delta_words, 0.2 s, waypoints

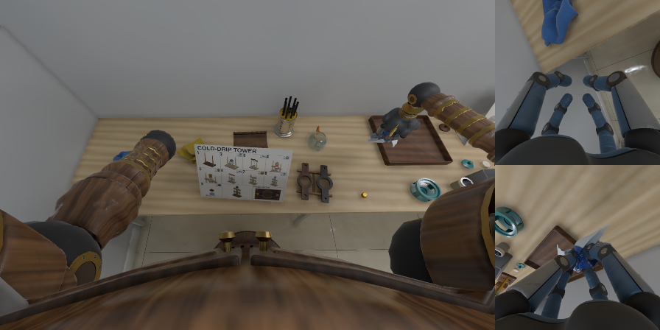R 664 749 525, 23 97 7, -2 -7 100, 0, tips 0 -5 181, 14 3 179, 0 12 181, -14 2 180. L -616 738 93, -32 87 36, 92 19 35, 38, tips 0 29 179, 29 0 179, 0 -29 179, -29 0 179. Base. Camera 951, 0 89 45, 100 0 0

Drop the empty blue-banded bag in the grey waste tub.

R right 0t500536475i458496467m500456462r544498465 L right 0 tipaway 0t500500500i500500500m500500500r500500500 B490465499
